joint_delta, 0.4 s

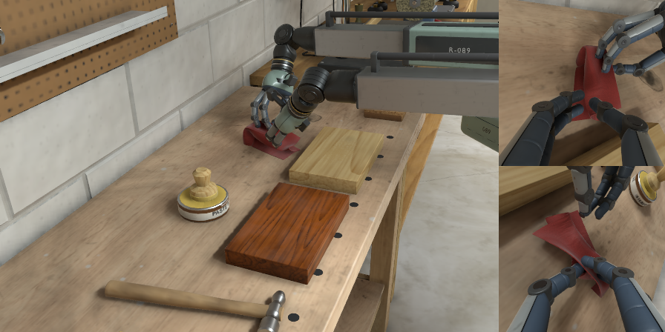R joints 56 86 219 35 -93 -65, 505 -600 45, 41 41 -81, 88 3 47, 7, tips 0 -6 145, 12 7 147, -12 30 147. L joints -49 85 262 27 -52 68, 524 -500 54, 10 -65 -75, -88 -41 24, 6, tips 0 19 146, 12 -4 147, -12 -4 147. Torso joints 664. Camera 969 613 615, -28 -84 -47, -94 34 -5

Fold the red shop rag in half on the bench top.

R500500500500500500494t500513493i500487494m500499500 L499489499503510495494t500491500i500500500m500500500
